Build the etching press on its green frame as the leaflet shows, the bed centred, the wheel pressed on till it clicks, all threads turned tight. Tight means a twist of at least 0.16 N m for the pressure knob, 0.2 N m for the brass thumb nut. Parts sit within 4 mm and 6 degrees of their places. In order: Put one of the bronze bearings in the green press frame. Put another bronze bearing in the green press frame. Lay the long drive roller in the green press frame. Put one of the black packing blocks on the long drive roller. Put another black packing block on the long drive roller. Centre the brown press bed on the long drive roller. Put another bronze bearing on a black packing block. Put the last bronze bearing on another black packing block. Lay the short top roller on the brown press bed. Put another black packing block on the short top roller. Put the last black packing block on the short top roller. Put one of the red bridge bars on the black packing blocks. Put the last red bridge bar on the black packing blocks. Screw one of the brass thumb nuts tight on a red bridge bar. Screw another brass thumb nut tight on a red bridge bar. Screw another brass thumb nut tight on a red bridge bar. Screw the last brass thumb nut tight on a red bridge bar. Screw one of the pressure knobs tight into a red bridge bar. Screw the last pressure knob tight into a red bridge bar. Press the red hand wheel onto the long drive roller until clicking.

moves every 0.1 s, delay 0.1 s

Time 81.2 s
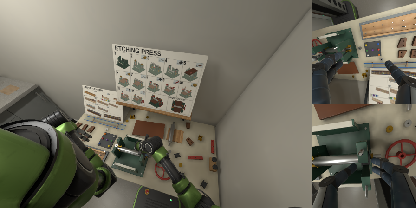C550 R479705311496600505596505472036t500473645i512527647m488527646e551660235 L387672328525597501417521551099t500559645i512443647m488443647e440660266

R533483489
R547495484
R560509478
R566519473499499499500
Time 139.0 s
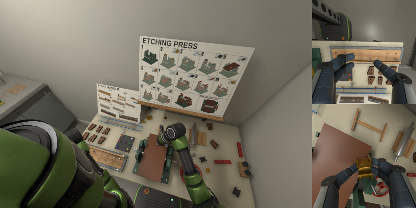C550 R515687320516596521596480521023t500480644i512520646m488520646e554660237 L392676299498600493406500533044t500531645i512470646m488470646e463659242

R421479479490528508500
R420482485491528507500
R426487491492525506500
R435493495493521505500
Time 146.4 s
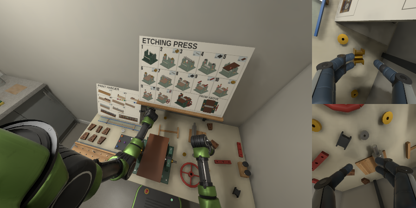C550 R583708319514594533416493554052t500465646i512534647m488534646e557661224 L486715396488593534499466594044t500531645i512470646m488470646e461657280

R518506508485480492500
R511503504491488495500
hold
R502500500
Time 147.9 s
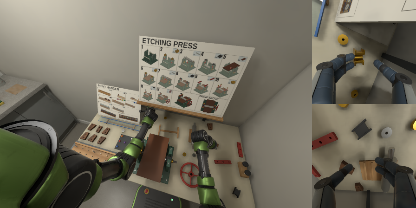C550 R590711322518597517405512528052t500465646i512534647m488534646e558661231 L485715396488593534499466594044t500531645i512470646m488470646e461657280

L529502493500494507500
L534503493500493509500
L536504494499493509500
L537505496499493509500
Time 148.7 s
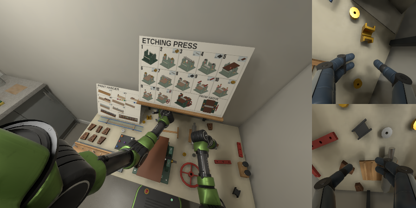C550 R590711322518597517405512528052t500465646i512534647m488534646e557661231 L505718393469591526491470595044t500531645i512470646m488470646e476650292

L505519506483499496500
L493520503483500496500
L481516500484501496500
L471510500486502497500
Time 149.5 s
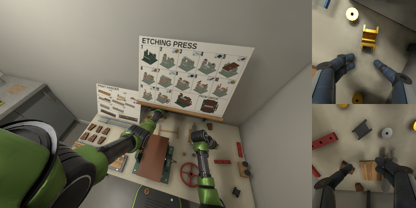C550 R590711322517597517405512528052t500465646i512534647m488534646e557661231 L497726396475597495492503600043t500531645i512470646m488472645e478639309

L466499499492504499500m500497501
L471499498494503499500m500499500
L481499498m500501500
L489500498
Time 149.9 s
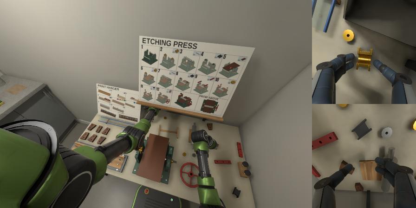C550 R590711322517597517405512528052t500465646i512534647m488534646e557661231 L487726396476596489496511599044t500530645i512470646m488469647e472641308

Lt500502501
hold
hold
L498500498499501500500t500497500i500504500m500505499
Lt500488500i500511500m500513499
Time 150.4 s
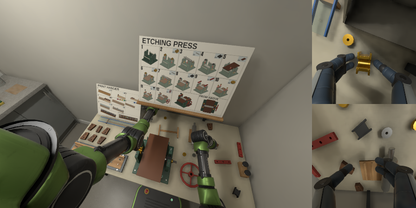C550 R590711322517597517405512528052t500465646i512534647m488534646e557661231 L486726396476596488497512599043t500530645i512470646m488470647e470642308

Li500511500
Lt500498500i500501500m500501500
L500500498t500493497i500505498m500505498
Lt500486494i500511496m500511496
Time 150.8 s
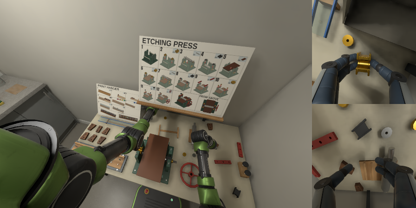C550 R590711322518597517405512528052t500465646i512534647m488534646e558661231 L486726395477596487498512599027t500522646i512478647m488479647e470642308

Lt500480492i500515495m500515495
L500499499501499500500t500485494i500512496m500512496
L499497497507499498500t500488496i500510497m500510497
L498496494513499497500
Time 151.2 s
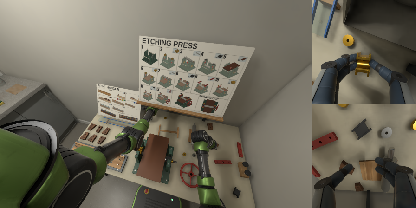C550 R590711322517597517405512528052t500465646i512534647m488534646e558661231 L486726395476596487497512599024t500520644i512479646m488480646e471642308

L497494490517500496500
L497492487518498496500
L500491485517493497500
L504491486516486499500
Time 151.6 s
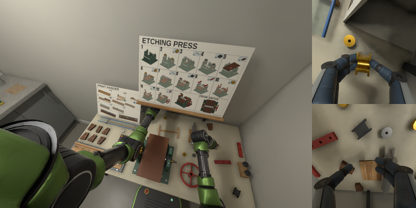C551 R590711322517597517405512528052t500465646i512534647m488534646e557661231 L485725393480598502497497600024t500520644i512479646m488480646e466650295

L509490487517476499500t500487496i500511497m500511497
L513488488520468498500t500485494i500513496m500513496
L515486488523463495500t500483493i500514495m500515495
L515483488524461493500t500482493i500515495
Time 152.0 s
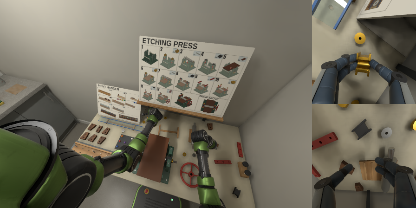C550 R590711322518597517405512528052t500465646i512534647m488534646e558661231 L487722389480597517474478594024t500520644i512479646m488480646e466654287

L512480485524461488500m500516495
L509477481522461484500
L506474477521462480500
L504472474519463477500
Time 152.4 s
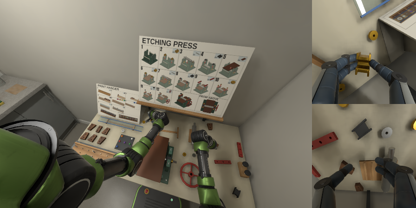C550 R590711322517597517405512528052t500465646i512534647m488534646e557661231 L491716385480592533435462566023t500520644i512479646m488480646e469655283

L503472471518464474500
L501472469516465472500
L500474467515466470500
L500475466514467469500
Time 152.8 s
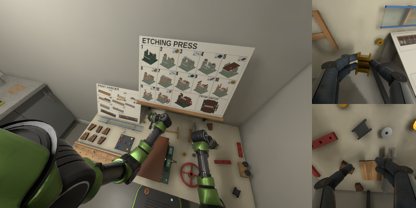C550 R590711322517597517405512528052t500465646i512534647m488534646e557661231 L493707377489588546407475526023t500520644i512479646m488480646e466657276

L500478466514467468500
L501480466513468467500
L502482465511469465500
L503483464510469465500
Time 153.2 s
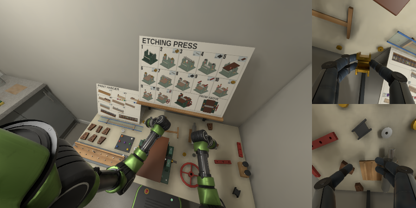C550 R590711322517597517405512528052t500465646i512534647m488534646e558661231 L493700367500581559401509487023t500520644i512479646m488480646e460660267

L504485463507469464500
L505486461505469464500
L506488460502469463500
L508488457499469464500
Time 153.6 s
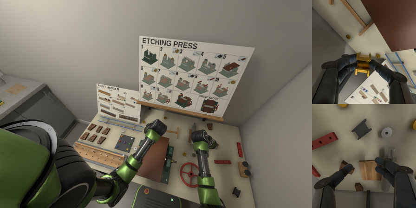C550 R590711322517597517405512528052t500465646i512534647m488534646e558661231 L495695355508573568422548458023t500520644i512479646m488480646e452661257

L509489455496468464500
L511489453493468465500
L513489451490467466500
L515488450487466468500
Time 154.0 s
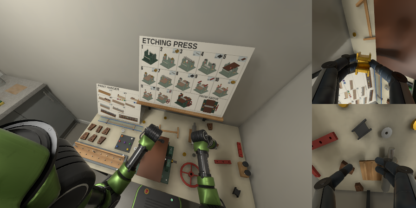C550 R590711322517597517405512528052t500465646i512534647m488534646e558661232 L497691342512570570466569436023t500520644i512479646m488480646e445661248

L516487449485465471500
L517486448483464473500
L519485448482463475500
L520484449480462477500
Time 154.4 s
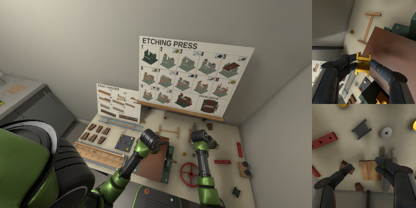C550 R590711322518597517405512528052t500465646i512534647m488534646e558661232 L502687325509577564517562423023t500520644i512479646m488480646e439659242

L523484453480461480500
L526484457480460482500
L530485462481459485500
L532485468483458487500
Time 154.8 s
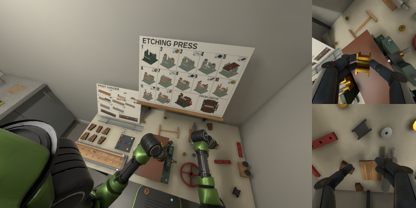C550 R590711322518597517405512528052t500465646i512534647m488534646e558661232 L509683310503587549562537430023t500520644i512479646m488480646e436659242

L532489475485461489500
L530494481487465491500
L522500487491474494500
L515505492494483496500
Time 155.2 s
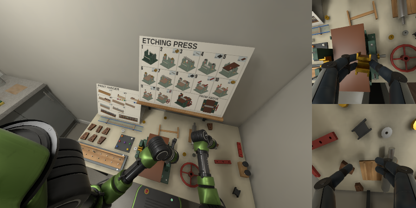C550 R590711322518597517405512528052t500465646i512534647m488534646e558661232 L518679300496595532590517460023t500520644i512479646m488480646e439660247

L507505495497491498500
L503503498t500483494i500515495m500516494
hold
hold
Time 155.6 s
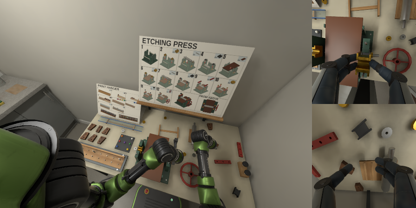C550 R590711322517597517405512528052t500465646i512534647m488534646e558661232 L522681298495596526596512474023t500520644i512479646m488480646e440660249

hold
hold
hold
L499504500500501500500
L499509502499501501500
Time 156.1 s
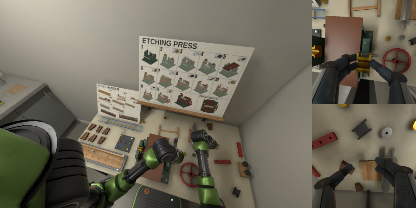C550 R590711322517597517405512528052t500465646i512534647m488534646e558661232 L522681299495596526596512474023t500521644i512480646m488480646e440660249

L499513502
L500512501
L500508500
hold
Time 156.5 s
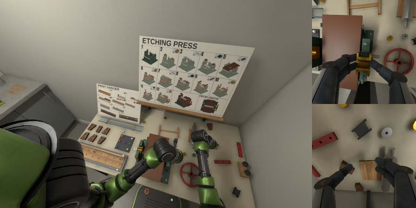C550 R590711322517597517405512528052t500465646i512534647m488534646e558661232 L522685299494597525595513473023t500521644i512480646m488480646e440660248

hold
hold
hold
L499508499
L499518499
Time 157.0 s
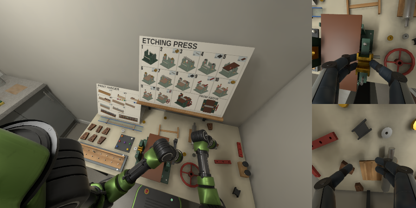C550 R590711322517597517405512528052t500465646i512534647m488534646e558661232 L522686300494597525595513473023t500521644i512480646m488480646e440660248

L499527499
L500529499
L500525499
L500519499
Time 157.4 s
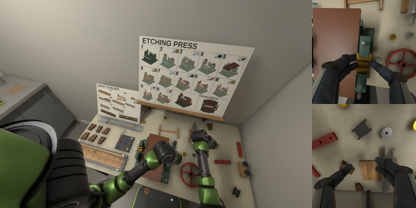C550 R590711322517597517405512528052t500465646i512534647m488534646e558661232 L522694300494597525595513473023t500521644i512480646m488480646e438660247

L499511499
hold
hold
hold
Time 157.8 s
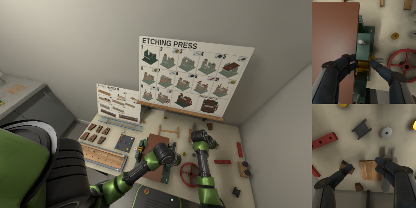C550 R590711322517597517405512528052t500465646i512534647m488534646e558661232 L522698300494597525596513473023t500521644i512480646m488480646e437660246

R494498509 L500500499500501500500t500487496i500511497m500512496
R488497520 L500498499t500496499i500504499m500504499
R479495535501499500500 L500488499t500501500i500499500m500499500
R473495544 L499476499t500502500i500498500m500498500
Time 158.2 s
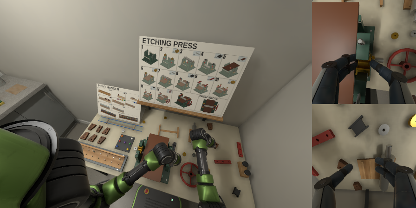C550 R588710326518597517405512528052t500465646i512534647m488534646e558661234 L522698300494597525595513473025t500522645i512479646m488480646e437660247

R472494545 L498464499500499500500t500503500i500497500m500497500
R474495540 L495459499499498500500t500504500i500496500m500496500
R481499529 L486461501497494501500t500507500i500494500m500493500
R489504518499500501500 L473467504494490502500i500494500m500493500
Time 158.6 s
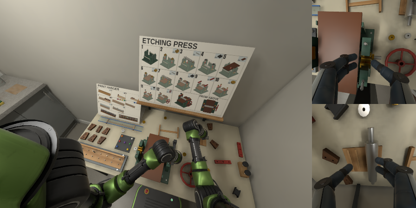C550 R580709340518597518405512528052t500465646i512534647m488534646e557659247 L522687299494597525596512474033t500526645i512475646m488476646e438660247

R495505509 L454474509491484503500
L439480516489480504500
L429486521489477506500t500501500
L425491524489475507500
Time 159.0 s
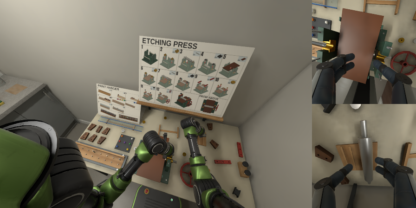C550 R578711344517597517405512528052t500465646i512534647m488534646e556657253 L507679303488598513599513489043t500530645i512470646m488470646e439660245

L422496523490474509500
L421500520492473509500
L420505516494472510500
L420509512495471510500
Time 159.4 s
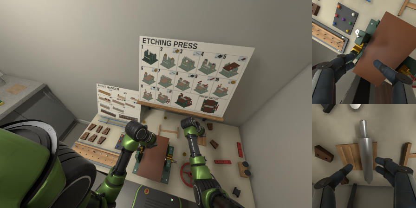C550 R578711344517597517405512528052t500465646i512534647m488534646e556657253 L481677310479598498596521516043t500531645i512470646m488470646e443660240

L419513509497470511500
L419516507497470511500
L419518506498470512500
L420518506498470513500
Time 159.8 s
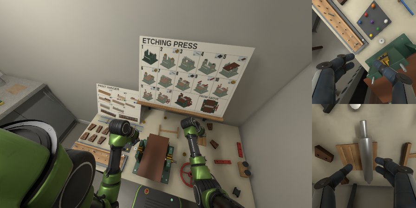C550 R578710344517597517405512528052t500465646i512534647m488534646e556657253 L455682314472595484583532545043t500531645i512470646m488470646e448659236

L420518507499470514500
L420518507499471515500
L422517507499473516500
L428516506499475515500
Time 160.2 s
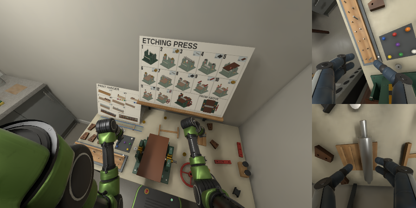C550 R578711344517597517405512528052t500465646i512534647m488534646e556657253 L429687316467590472558543569043t500531645i512470646m488470646e453660239

L441512505499480513500
L457509503500486510500
L475505502500492507500
L488502501
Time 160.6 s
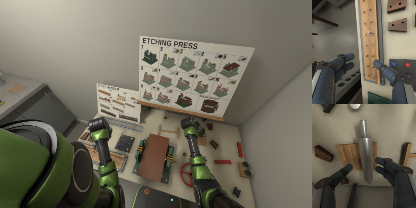C550 R578711344517597517405512528052t500465646i512534647m488534646e556657253 L411691317463585463536550579043t500531645i512470646m488470646e454661246

hold
hold
hold
hold
hold
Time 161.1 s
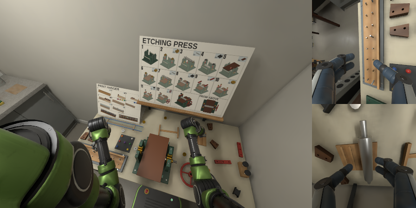C550 R578711344517597517405512528052t500465646i512534647m488534646e556657253 L409692318461584462533551579043t500531645i512470646m488470646e454661247

R501500497504506501500
R502501495507513502500
R503503493512522504500
R505503492516529507500
R506504492518535510500
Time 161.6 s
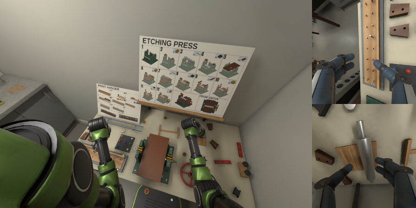C550 R578711343517596521408508539052t500465646i512534647m488534646e556657252 L409692318461584462533551579043t500531645i512470646m488470646e454661247

R508503493519538512500
R509503495518539514500
R509503497518539516500
R509501498517539518500
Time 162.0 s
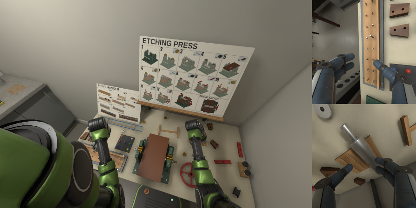C550 R580712341517593534432486572052t500465646i512534647m488534646e558658248 L409692318461584462533551579043t500531645i512470646m488470646e454661247

R509500499517539519500
R509498499516538520500
R509497499515538521500
R508495499513537523500
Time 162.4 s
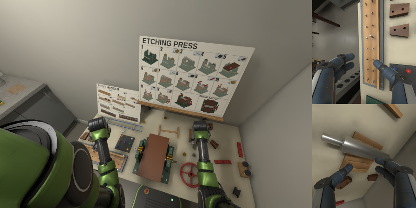C550 R583713341516588545473460588052t500465646i512534647m488534646e560659246 L409692318461584462533551579043t500531645i512470646m488470646e454661247

R507493500511537524500
R505491501509537525500
R503491502507537526500
R501491502505537527500
